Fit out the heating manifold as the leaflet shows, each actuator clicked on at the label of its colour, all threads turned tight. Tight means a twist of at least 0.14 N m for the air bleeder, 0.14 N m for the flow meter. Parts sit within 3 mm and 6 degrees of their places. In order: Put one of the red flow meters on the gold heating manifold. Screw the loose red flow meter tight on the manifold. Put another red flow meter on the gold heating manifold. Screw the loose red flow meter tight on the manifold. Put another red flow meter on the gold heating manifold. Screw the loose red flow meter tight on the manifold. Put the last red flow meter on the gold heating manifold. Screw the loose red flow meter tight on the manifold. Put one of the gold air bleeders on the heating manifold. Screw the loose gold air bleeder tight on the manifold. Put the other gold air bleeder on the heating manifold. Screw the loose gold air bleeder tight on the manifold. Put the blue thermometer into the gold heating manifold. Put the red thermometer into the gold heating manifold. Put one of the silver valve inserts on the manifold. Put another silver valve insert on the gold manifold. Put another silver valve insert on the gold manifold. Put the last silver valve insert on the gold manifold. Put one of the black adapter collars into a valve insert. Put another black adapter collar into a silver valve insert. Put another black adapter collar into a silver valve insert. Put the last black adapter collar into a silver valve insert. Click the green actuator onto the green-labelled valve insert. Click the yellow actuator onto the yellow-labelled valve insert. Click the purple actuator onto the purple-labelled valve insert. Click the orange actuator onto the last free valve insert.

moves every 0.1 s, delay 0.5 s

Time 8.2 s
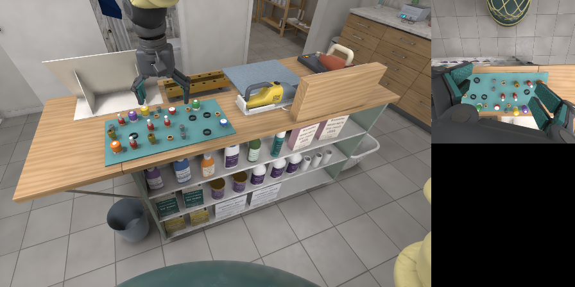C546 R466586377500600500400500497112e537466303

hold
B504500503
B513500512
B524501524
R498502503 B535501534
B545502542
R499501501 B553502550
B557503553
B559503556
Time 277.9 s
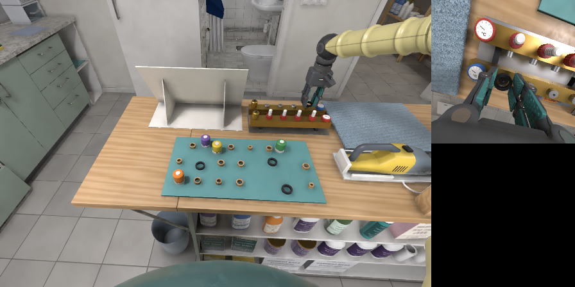C546 R605632443500600500400500504033e629529334

hold
hold
R499502500
R499504500
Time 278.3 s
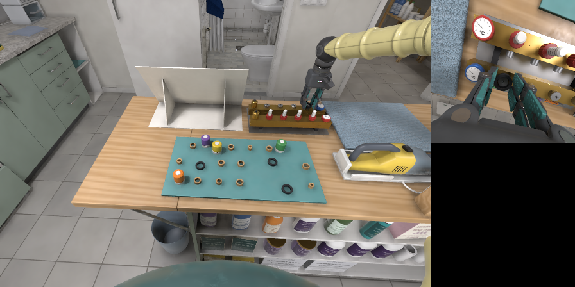C546 R605634443500600500400500504033e629530335

R500504500
R500502500500500500510
R499501499
hold
hold
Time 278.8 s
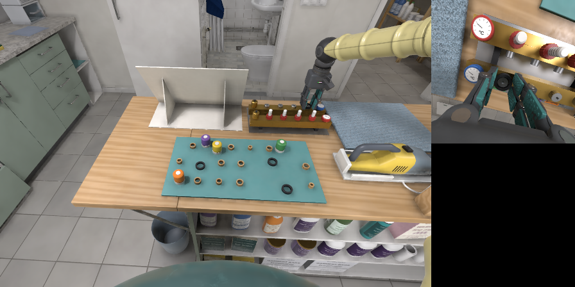C546 R605635443500600500400500504033e629530335

R500499500
hold
hold
hold
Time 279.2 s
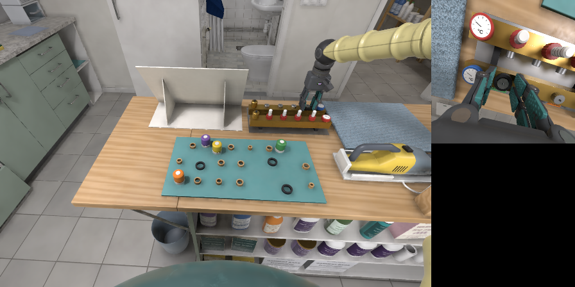C546 R605637443500600500400500504043e629530335

R499488500
R499476499
R497468497e503487492
R495467493500500500504e504486490
R487472483e505480485
R478481470e507477481
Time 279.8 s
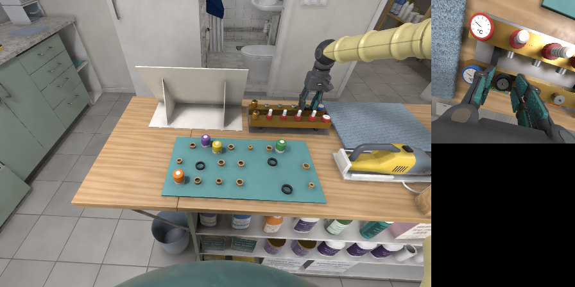C546 R605635443500600500400500505043e629530335

R470487459e509475478
R465493450e509476476
R463498447e507478477
R463501447e505480480
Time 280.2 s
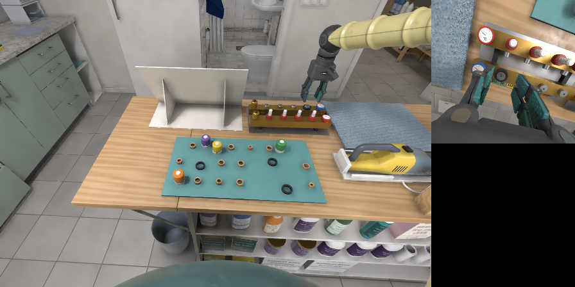C546 R602622439500600500400500505047e630522329

R463503447e502481483
R462504447e500482485
R464505450e498485488
R467506453e495486491
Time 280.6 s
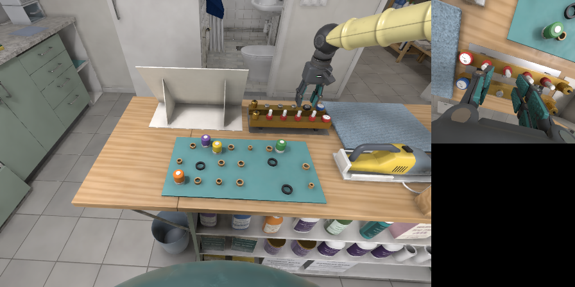C546 R588618419500600501400500505047e634511319

R470509457e494489494
R473511463e493491498
R478514469e492494502
R482516475e491497505
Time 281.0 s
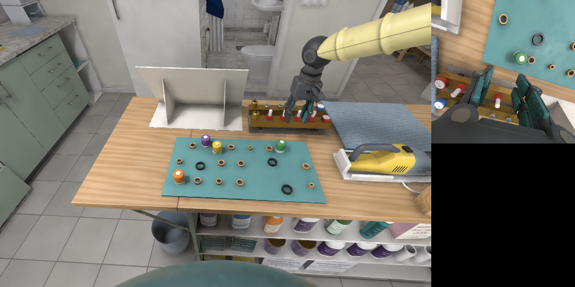C546 R573620397501600501400501505047e634503312

R487518482e492500507
R491518488e494503508
R495515493
R498511497
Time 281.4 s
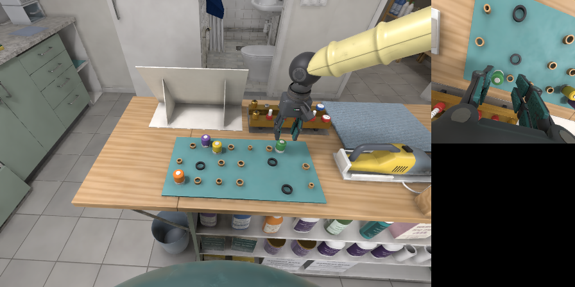C546 R561625380501600501400501505047e630498311

R499506499
hold
hold
R498507499
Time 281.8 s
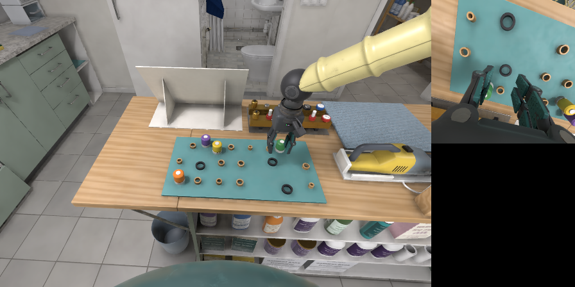C546 R557632374501600500400501505047e627498314

R496515499
R496520500
R498522500e495509514
R500520499e497510512
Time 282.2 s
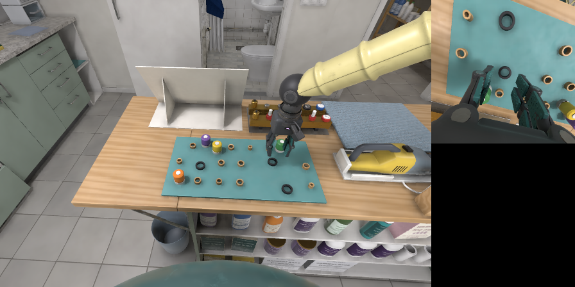C546 R557634374500600500400500505047e627499315

R500516499e496507509
R499512500
R499508500500500500460
R500505499500500500460
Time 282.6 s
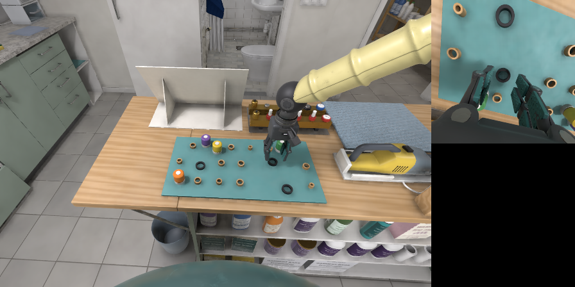C546 R555642374500600500400500505047e624502320

R500502500500500500460
R500500500500500500490
R500500500500500500490
R500500500500500500490
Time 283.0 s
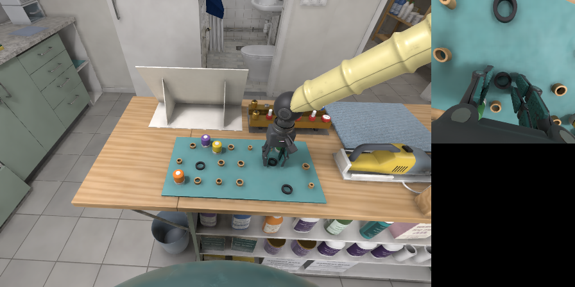C546 R555648374500600500400500505045e622504323

hold
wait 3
R499489500
R499477500e508491486
R500466499e511488481
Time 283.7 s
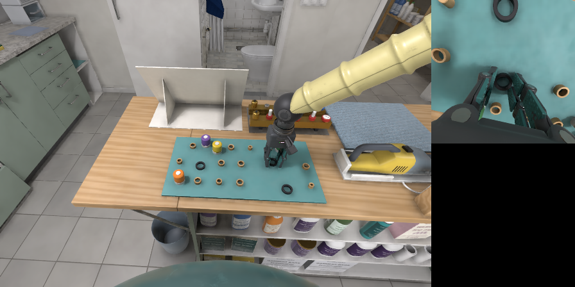C546 R556649374500600500400500505033e622504324

R501462501e511487479
R504464509e511491482
R508470519e510497488
R515475534e509503495
R522479545e508508501
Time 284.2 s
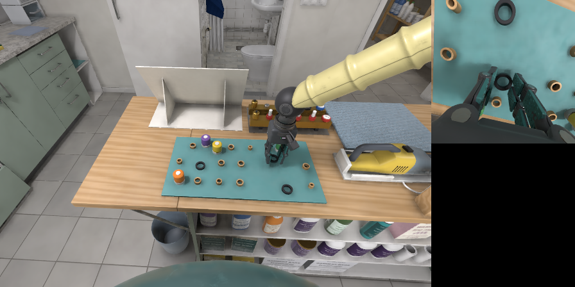C546 R556640374500600500400500505033e625501318

R525483552e505512507
R527487555e502514512
R527490556e498515516
R526492556e495515518
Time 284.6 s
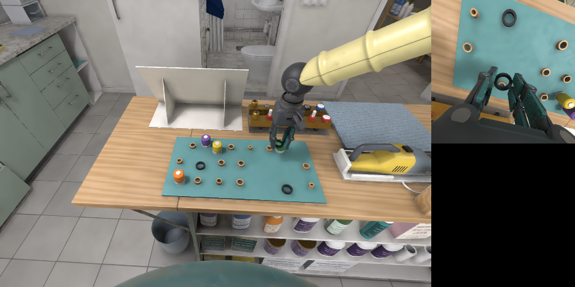C546 R560625382500600500400500505033e629499313

R525494552e493516519
R524495549e492516519
R521497544e491516519
R519499540e491516518
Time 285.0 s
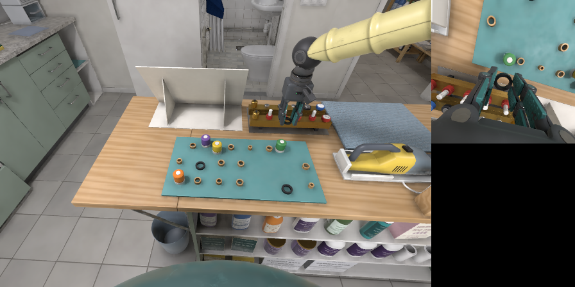C546 R571619406500600499400500505033e630506318

R516502535e491515517
R514505530e491514516
R511508524e492514514
R508510517
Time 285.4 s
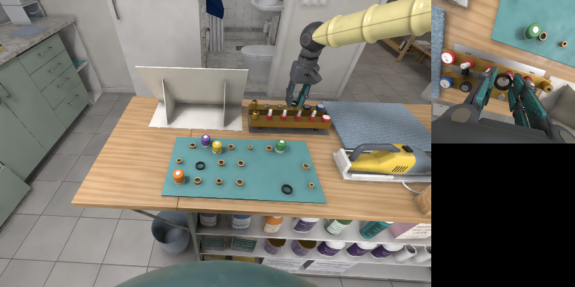C546 R582617427500600499400500505033e627513326

R504510510
R501509505
R500505501
R499502500
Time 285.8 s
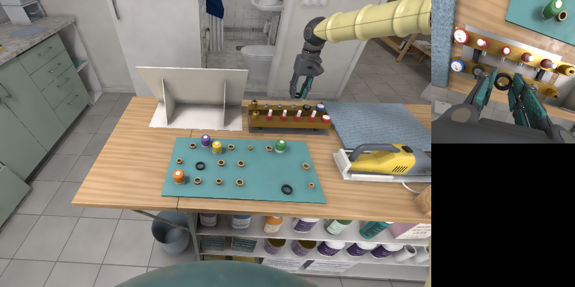C546 R589619441500600499400500505033e624520333

hold
hold
R499508499
R499517499
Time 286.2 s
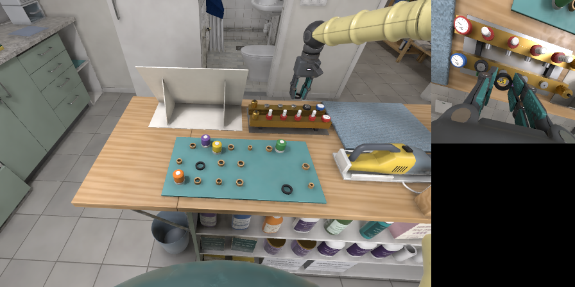C546 R590622444500600500400500505033e622523336

R500521500
R500518500
R500512499e502507502
R499507499e502505501
R499505500e501503501
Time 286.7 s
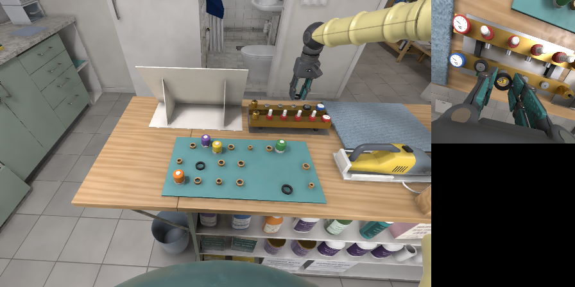C546 R590625444500600500400500505033e622524337

R499504500e500502501
R500504500e500502500
R500503499e500501500
hold
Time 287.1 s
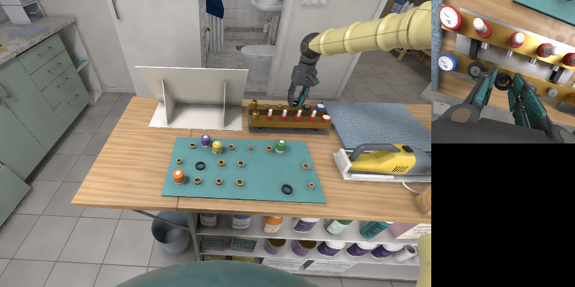C546 R590632444500600500400500505033e622527338

R499500500
hold
hold
R499502500
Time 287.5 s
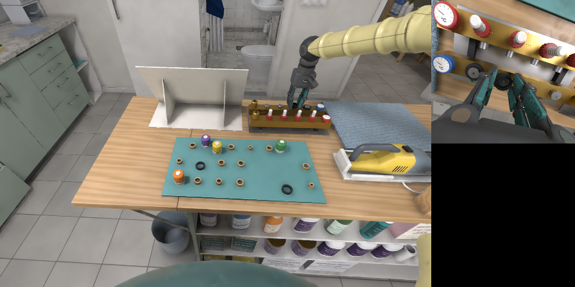C546 R590634444500600500400500505033e622528339

R499504500
R500505500
R500503499500501500510
hold
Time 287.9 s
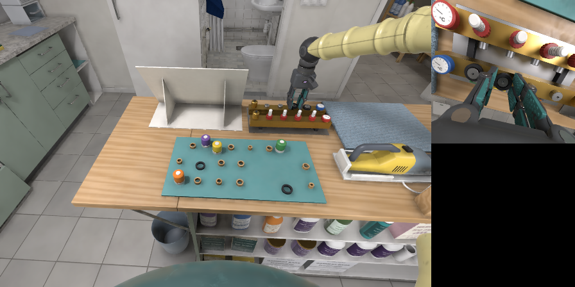C546 R590635444500600500400500505033e622528339

hold
hold
hold
hold
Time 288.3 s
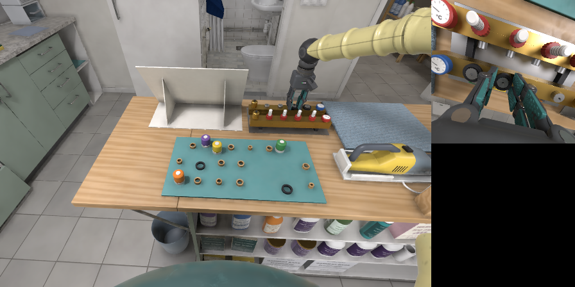C546 R590636444500600500400500505034e622529339

R499488500
R499476499
R497468495e504485490
R495467487500499499504e507482486
R492472475e511477480
R487479463500500500500e514475475
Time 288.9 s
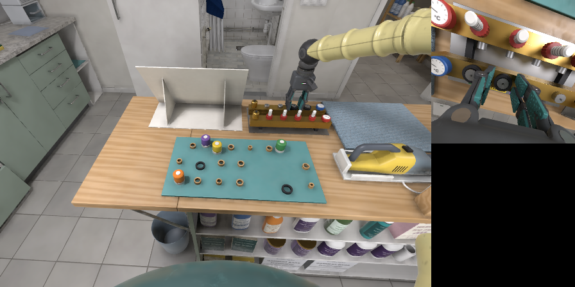C546 R590636444500600500400500505043e622528339

R482489451e516475471
R479497442e517476469
R478504438e516480471
R478509438e513483474
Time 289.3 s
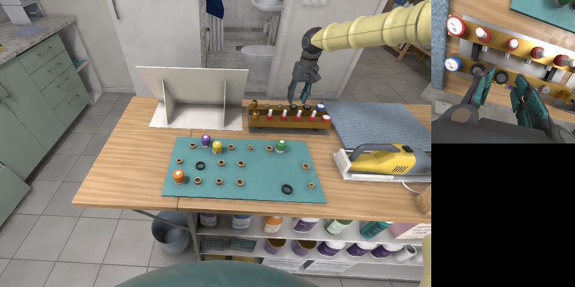C546 R589623440501600500400501505047e625520332

R479511439e511485477
R479511439e509485479
R478511438e506486480
R478511439e503487483
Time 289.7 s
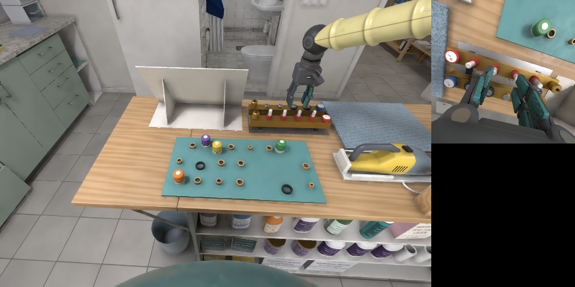C546 R581619418501600501400501505047e632509319

R479511441e501487485
R481510445e499488488
R483509451499500501500e498490491
R484508455e496490493
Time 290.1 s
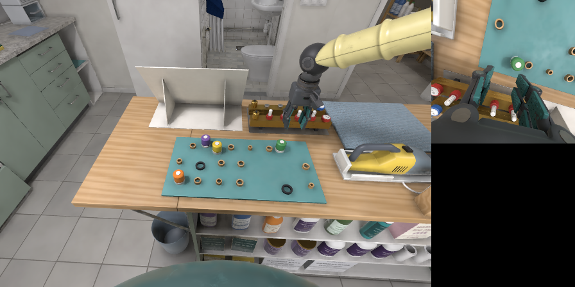C546 R572624391501600501400501505047e635502309

R487508461e495492496
R491507466e496494496
R497506473e500496495
R503506478e504499494
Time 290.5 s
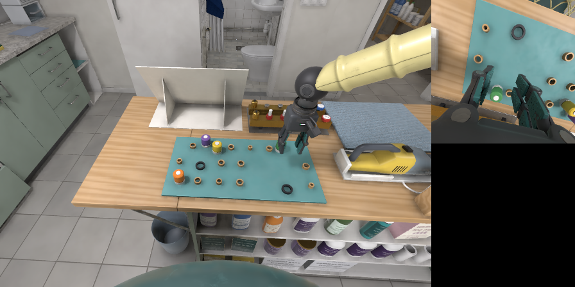C546 R563629366501600501400501505047e635496304

R506505486e507502494
R507504493
R505502497
hold
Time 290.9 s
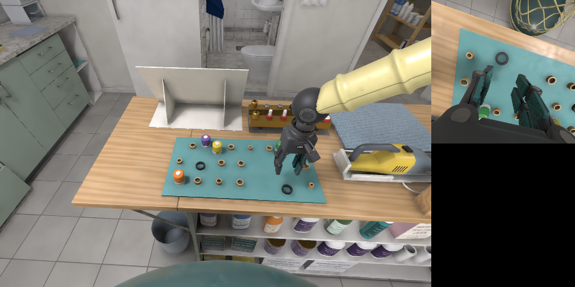C546 R559632350500600501400500505047e633493301

hold
hold
R501508500
R502516500
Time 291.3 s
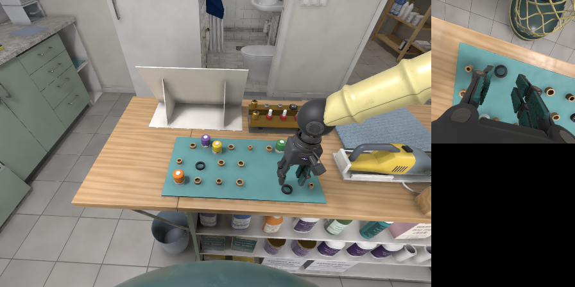C546 R561634344500600500400500505047e636493299

R501521501
R500521501e494509517
R500519500e496509515
R500516499e495507513
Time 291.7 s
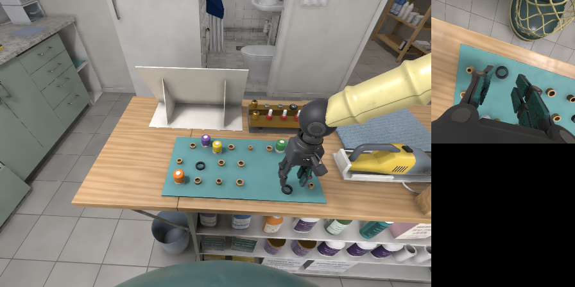C546 R562635344500600500400500505047e635494300

R500512499e496505510
R499508500500500500460e497504507
R499504500500500500460
R500501499500500500460
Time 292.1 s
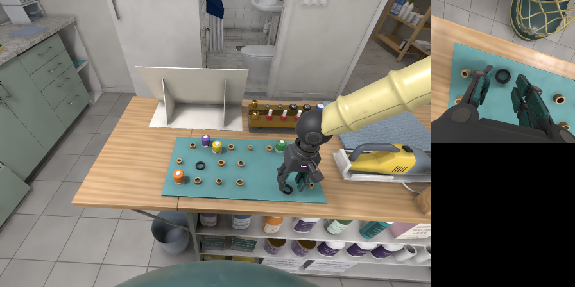C546 R562644345500600500400500505047e633497307

R500500499500500500466
hold
hold
R499488500
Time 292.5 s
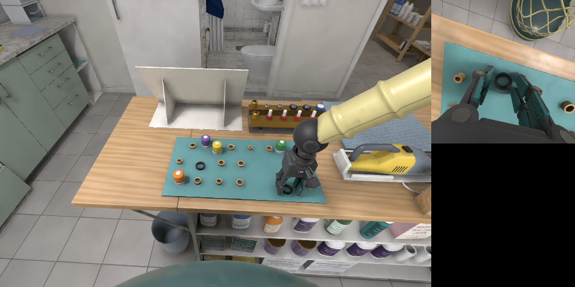C546 R562649345500600500400500505041e631499311

R499476500e507490481
R497469500e509489477
R494467504e506489480
R490470518e500492491
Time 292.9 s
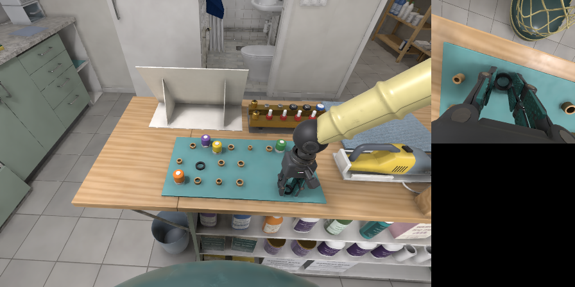C546 R562649344500600500400500505033e631499310

R488475532e495497503
R496481547e497505510
R506485558e500511513
R512489563e500514516
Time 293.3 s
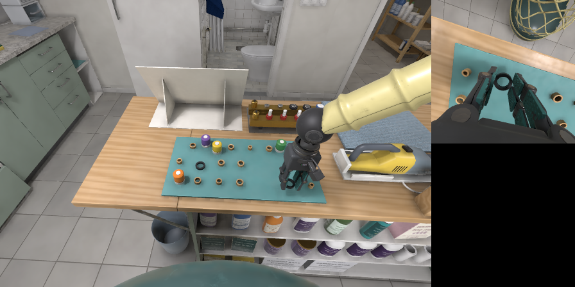C546 R561636345500600500400500505033e634494302

R512491564e497514519
R511493564e493514522
R511494563e491514523
R512493563e489515525
